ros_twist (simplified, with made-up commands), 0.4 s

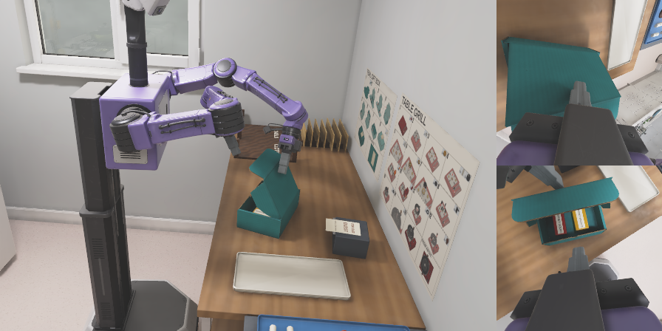R 389 -16 238, 43 -32 -84, -47 -88 9, 0. L 558 -78 199, -19 -43 -88, -36 -81 47, 0. Base. Camera 346 -1370 835, 6 90 -43, 100 -4 6

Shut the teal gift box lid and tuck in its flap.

right_twist: {linear: {x: 0.000, y: 0.000, z: 0.000}, angular: {x: 0.00, y: 0.00, z: 0.00}}
right_gripper: {position: 0.000}
left_twist: {linear: {x: 0.000, y: 0.000, z: -0.071}, angular: {x: 0.00, y: 0.00, z: 0.00}}
left_gripper: {position: 0.000}
cmd_vel: {linear: {x: 0.000, y: 0.000}, angular: {z: 0.000}}
